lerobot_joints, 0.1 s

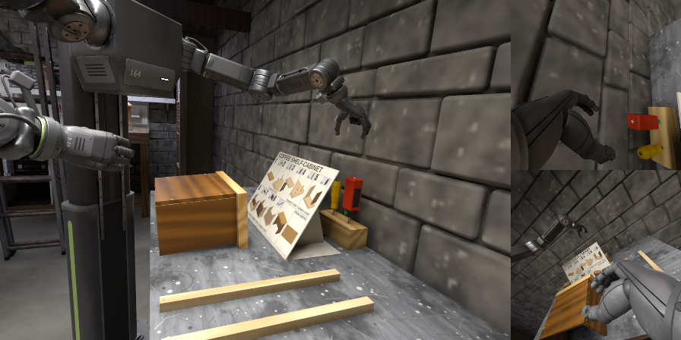R joints -52 109 -12 105 22 62 110, 283 -279 336, -47 85 -22, 88 45 -13, 30, tips 12 18 104, 18 61 105, 3 61 106, -10 62 102, -23 63 92. L joints 69 32 -67 74 31 -81 33, 669 264 369, -6 41 -91, -100 -6 4, 62, tips 12 -2 104, 20 -76 105, 5 -77 105, -8 -34 55, -18 -33 50. Torso joints 930. Base. Camera 740 -671 406, -37 91 -19, 92 39 5
{"right_j1.pos": -52.1, "right_j2.pos": 109.0, "right_j3.pos": -12.0, "right_j4.pos": 105.4, "right_j5.pos": 22.1, "right_j6.pos": 62.2, "right_j7.pos": 109.8, "right_grip.pos": 37, "right_thumb_x.pos": 12.4, "right_thumb_y.pos": 18.3, "right_thumb_z.pos": 104.5, "right_index_x.pos": 17.8, "right_index_y.pos": 60.5, "right_index_z.pos": 105.3, "right_middle_x.pos": 3.2, "right_middle_y.pos": 60.6, "right_middle_z.pos": 105.6, "right_ring_x.pos": -10.5, "right_ring_y.pos": 61.6, "right_ring_z.pos": 102.1, "right_little_x.pos": -23.0, "right_little_y.pos": 63.2, "right_little_z.pos": 91.7, "left_j1.pos": 69.0, "left_j2.pos": 32.3, "left_j3.pos": -67.0, "left_j4.pos": 73.7, "left_j5.pos": 30.9, "left_j6.pos": -81.0, "left_j7.pos": 32.8, "left_grip.pos": 77, "left_thumb_x.pos": 12.2, "left_thumb_y.pos": -1.9, "left_thumb_z.pos": 104.2, "left_index_x.pos": 19.7, "left_index_y.pos": -76.3, "left_index_z.pos": 105.1, "left_middle_x.pos": 5.5, "left_middle_y.pos": -76.7, "left_middle_z.pos": 105.0, "left_ring_x.pos": -8.3, "left_ring_y.pos": -33.8, "left_ring_z.pos": 55.3, "left_little_x.pos": -18.0, "left_little_y.pos": -32.9, "left_little_z.pos": 49.7, "t1.pos": 929.9, "forward.pos": 0.0, "left.pos": 0.0, "turn_left.pos": 0.0}

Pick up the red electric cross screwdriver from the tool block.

{"right_j1.pos": -52.1, "right_j2.pos": 109.0, "right_j3.pos": -12.1, "right_j4.pos": 105.4, "right_j5.pos": 22.1, "right_j6.pos": 62.2, "right_j7.pos": 109.8, "right_grip.pos": 37, "right_thumb_x.pos": 12.5, "right_thumb_y.pos": 18.2, "right_thumb_z.pos": 104.5, "right_index_x.pos": 17.4, "right_index_y.pos": 61.2, "right_index_z.pos": 105.6, "right_middle_x.pos": 3.4, "right_middle_y.pos": 61.3, "right_middle_z.pos": 105.7, "right_ring_x.pos": -10.5, "right_ring_y.pos": 61.5, "right_ring_z.pos": 102.2, "right_little_x.pos": -23.0, "right_little_y.pos": 63.2, "right_little_z.pos": 91.7, "left_j1.pos": 69.9, "left_j2.pos": 30.6, "left_j3.pos": -65.6, "left_j4.pos": 67.7, "left_j5.pos": 31.3, "left_j6.pos": -81.2, "left_j7.pos": 46.7, "left_grip.pos": 77, "left_thumb_x.pos": 12.2, "left_thumb_y.pos": -1.7, "left_thumb_z.pos": 104.2, "left_index_x.pos": 19.7, "left_index_y.pos": -76.4, "left_index_z.pos": 105.1, "left_middle_x.pos": 5.4, "left_middle_y.pos": -77.1, "left_middle_z.pos": 105.0, "left_ring_x.pos": -8.4, "left_ring_y.pos": -34.1, "left_ring_z.pos": 56.1, "left_little_x.pos": -18.6, "left_little_y.pos": -32.9, "left_little_z.pos": 49.3, "t1.pos": 929.7, "forward.pos": 0.0, "left.pos": 0.0, "turn_left.pos": 0.0}
